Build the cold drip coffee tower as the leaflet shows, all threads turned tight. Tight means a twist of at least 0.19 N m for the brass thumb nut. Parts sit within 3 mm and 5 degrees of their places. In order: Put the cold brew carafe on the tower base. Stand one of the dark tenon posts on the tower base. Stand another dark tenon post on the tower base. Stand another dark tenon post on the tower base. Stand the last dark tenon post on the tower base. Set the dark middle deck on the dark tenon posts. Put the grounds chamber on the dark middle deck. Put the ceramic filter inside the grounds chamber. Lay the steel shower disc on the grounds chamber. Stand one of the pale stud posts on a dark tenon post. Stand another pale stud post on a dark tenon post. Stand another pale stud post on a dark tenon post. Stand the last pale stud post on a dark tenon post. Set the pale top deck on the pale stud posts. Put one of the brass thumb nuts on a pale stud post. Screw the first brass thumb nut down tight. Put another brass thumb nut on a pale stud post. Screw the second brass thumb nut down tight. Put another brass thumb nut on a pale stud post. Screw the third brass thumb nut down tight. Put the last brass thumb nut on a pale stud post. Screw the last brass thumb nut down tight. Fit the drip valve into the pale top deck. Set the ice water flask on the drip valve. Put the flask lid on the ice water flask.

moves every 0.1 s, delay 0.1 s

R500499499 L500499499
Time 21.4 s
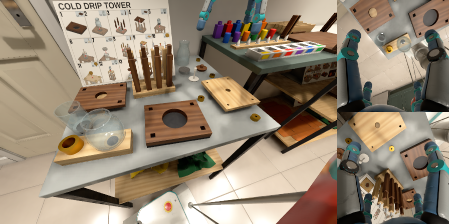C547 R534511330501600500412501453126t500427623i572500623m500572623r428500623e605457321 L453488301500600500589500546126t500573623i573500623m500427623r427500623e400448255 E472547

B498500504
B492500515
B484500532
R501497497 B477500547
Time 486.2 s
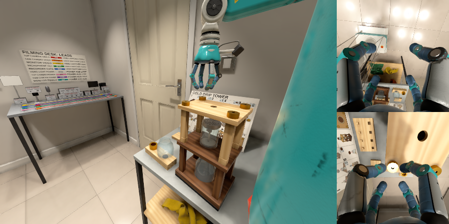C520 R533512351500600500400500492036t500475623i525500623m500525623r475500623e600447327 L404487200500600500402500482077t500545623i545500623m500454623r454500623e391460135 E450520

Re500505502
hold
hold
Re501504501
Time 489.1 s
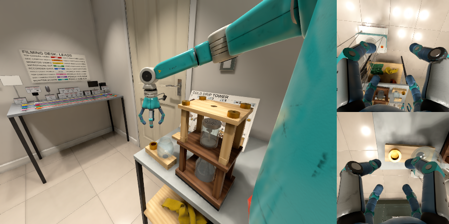C520 R481560371500600500506500400058t500464623i536500623m500536623r464500623e545480350 L404487200500600500402500482077t500545623i545500623m500454623r454500623e391460135 E450520

R500530500
R500521499
R501514499
R501506500
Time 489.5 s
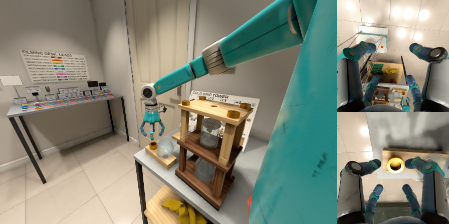C520 R481575371500600500506500400058t500464623i536500623m500536623r464500623e542489349 L404487200500600500402500482077t500545623i545500623m500454623r454500623e391460135 E450520

hold
hold
hold
R501506497e499501499
R502513495e496505499
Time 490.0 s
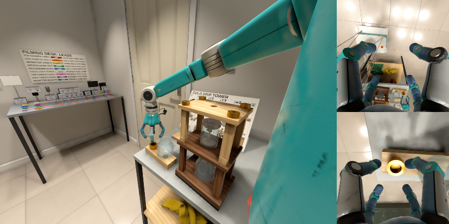C520 R481577371500600500506500400058t500464623i536500623m500536623r464500623e541490349 L404487200500600500402500482077t500545623i545500623m500454623r454500623e391460135 E450520

R502519495
R502520496
R501517498
R500512499
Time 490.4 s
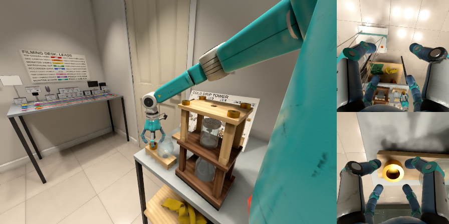C520 R482585370500600500506500400058t500464623i536500623m500536623r464500623e540493348 L404487200500600500402500482077t500545623i545500623m500454623r454500623e391460135 E450520

hold
hold
hold
R501499500
Rt500505500i496500500m500496500r504500500
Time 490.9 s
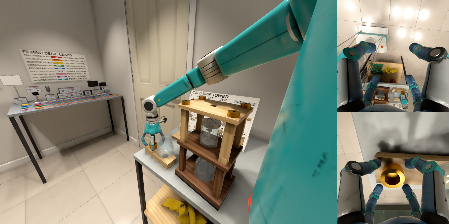C520 R482588370500600500506500400058t500464623i536500623m500536623r464500623e539495347 L404487200500600500402500482077t500545623i545500623m500454623r454500623e391460135 E450520

Rm500495500r505500500
Rt500505500i496500500
R500498499t500505500i496500500m500495500r505500500
Rt500505500i496500500m500496500r504500500
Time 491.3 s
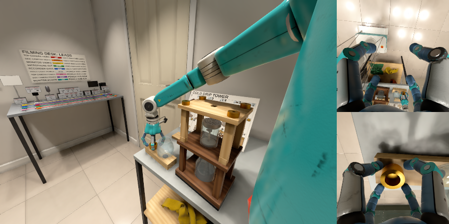C520 R482588370500600500506500400049t500469623i533500623m500532623r468500623e539496347 L404487200500600500402500482077t500545623i545500623m500454623r454500623e391460135 E450520

Rt500505500i496500500m500496500r504500500
Rt500505500i496500500m500496500r504500500
Rt500505500i496500500m500496500r504500500
Rt500500499i496500500m500496500r504500500
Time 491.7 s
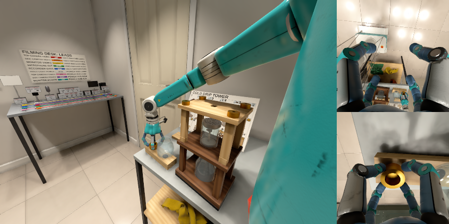C520 R482588370500600500506500400039t500475624i528500623m500527623r473500623e539495347 L404487200500600500402500482077t500545623i545500623m500454623r454500623e391460135 E450520

Rt500499499i496500500m500501500r499500500
Ri496500501r499500500
Rt500507498i492500498m500490497r509500497
Rt500520492i475500487m500472487r528500487
Rt500526486i467500478m500464478r536500478
R500497500t500524487m500466479r534500479
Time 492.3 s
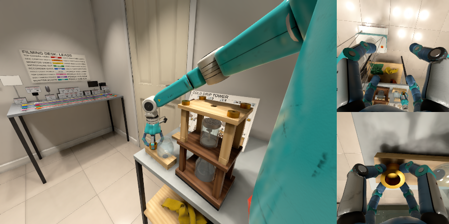C520 R482588370500600500506500400036t500476623i524500623m500525623r475500623e539495347 L404487200500600500402500482077t500545623i545500623m500454623r454500623e391460135 E450520

R500489499i468500480
R500479499
R501468500i469500481
R502460499t500525486i467500479m500465478r535500478
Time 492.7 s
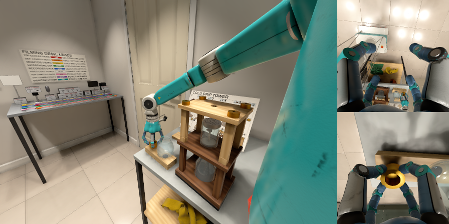C520 R482584369500600500506500400034t500477622i523500622m500525622r475500623e540493348 L404487200500600500402500482077t500545623i545500623m500454623r454500623e391460135 E450520

R504452493t500528483i464500474m500461473r539500473
R508449486t500530480i461500470m500458469r542500469
R512446479t500531478i459500467m500457466r543500466
R514447475499500500500
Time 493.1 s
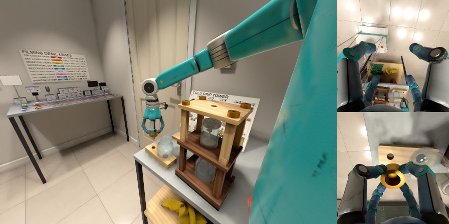C520 R483565367500600501506501400034t500477622i523500622m500524622r476500622e547481350 L404487200500600500402500482077t500545623i545500623m500454623r454500623e391460135 E450520

R516447472t500531479i459500468
R516448470
R516449470
R517449470e521473494
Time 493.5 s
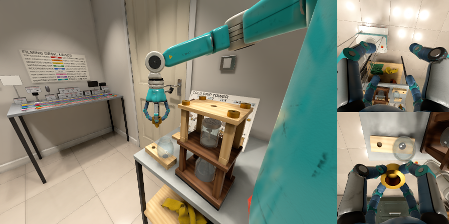C520 R490543355499600500506501400033t500478622i523500622m500525622r476500622e559468350 L404487200500600500402500482077t500545623i545500623m500454623r454500623e391460135 E450520

R517449470e520472492
R516449470
R516450470
R516448470
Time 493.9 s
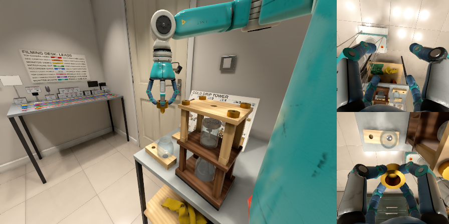C520 R496522343500600501506501400033t500478622i523500622m500525622r476500622e568457347 L404487200500600500402500482077t500545623i545500623m500454623r454500623e391460135 E450520

R516450471
R515452472
R513458475
R511464479
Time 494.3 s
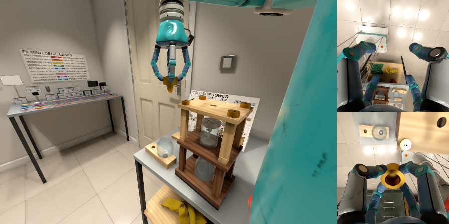C520 R503501331500600501506501400033t500478622i523500622m500525622r476500622e574449343 L404487200500600500402500482077t500545623i545500623m500454623r454500623e391460135 E450520

R508471484
R506479488
R504488493
hold
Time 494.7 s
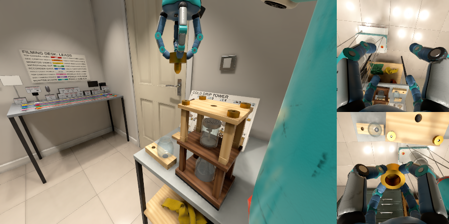C520 R507489323500600501506501400033t500478622i523500622m500525622r476500622e576445341 L404487200500600500402500482077t500545623i545500623m500454623r454500623e391460135 E450520

hold
hold
R500496500e500498501 L501497499e500497499
R500490500e498497503 L501491499e500491499
